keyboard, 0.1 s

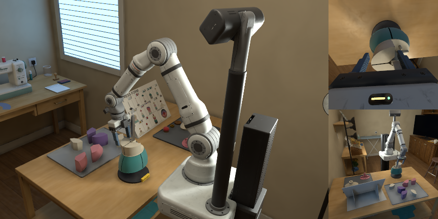R -181 757 1260, 17 98 -3, 57 -7 82, 74. Base. Camera 977, 2 42 91, 100 -4 0

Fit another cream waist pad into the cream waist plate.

> a7 r9 w9 e1
